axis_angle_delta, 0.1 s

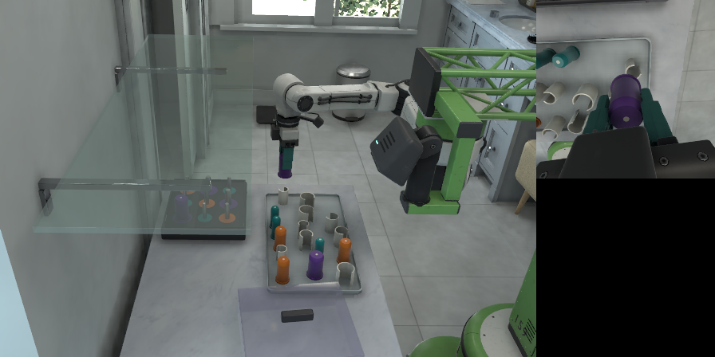R 649 -345 161, 0 1 -100, 15 -99 -1, 37. Base. Camera 744 995 929, -3 -85 -53, -100 2 3

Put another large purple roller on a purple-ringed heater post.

position: 5.3 -0.6 0.3; rotation: -0.65 -0.76 0.05 0.5; gripper: 0.0
